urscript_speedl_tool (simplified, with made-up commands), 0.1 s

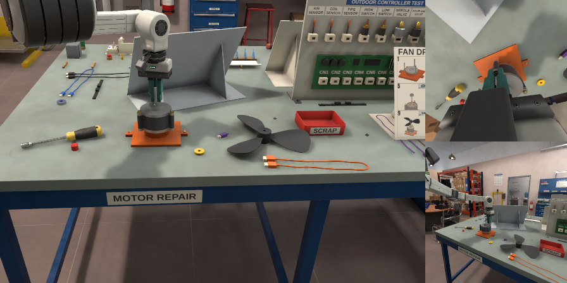R -159 492 1100, 0 100 0, 99 0 -13, 9. Base. Camera 1479, 2 51 86, 100 -4 0

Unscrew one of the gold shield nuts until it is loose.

speedl(in_tool([0.000, 0.000, 0.000, 0.00, 0.00, -1.93]), a=5)
rq_move(255)
set_base([0.000, 0.000, 0.00])
